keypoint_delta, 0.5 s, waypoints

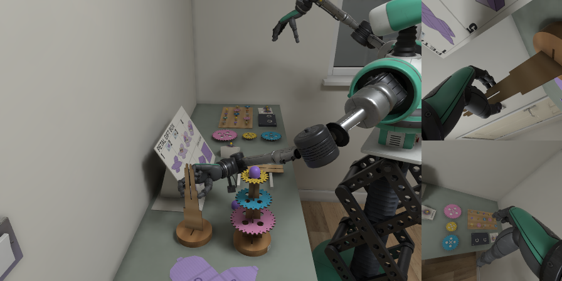R 346 237 1535, 0 100 0, -80 0 60, 96, tips 15 -12 123, 21 106 124, 4 106 125, -13 107 122, -28 104 102. L -78 583 809, -32 3 -95, 95 2 -32, 40, tips 16 -18 124, 24 -73 125, 7 -73 126, -10 -43 56, -22 -41 51. Base. Camera 751, -1 44 90, 100 3 0

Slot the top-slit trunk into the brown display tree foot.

R500500500 L501505505487496505515496495t501489498i499505499m500505499r500500500l500500500 B500500500
